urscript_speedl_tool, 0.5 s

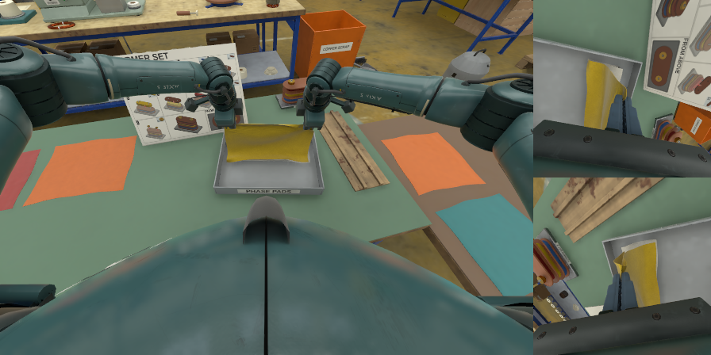R 128 433 508, 1 93 37, -1 37 -93, 2. L -110 432 511, 1 93 36, 0 -36 93, 2. Base. Head 0 55. Camera 1420, 0 82 57, 100 0 0

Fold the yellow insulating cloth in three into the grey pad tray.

speedl(in_tool([0.000, -0.037, 0.059, 0.01, 0.00, 0.00]), a=5) # right
rq_move(248) # right
speedl(in_tool([0.000, 0.034, 0.060, -0.01, 0.00, 0.00]), a=5) # left
rq_move(248) # left
set_base([0.000, 0.000, 0.000])
set_head([0.00, 0.00])
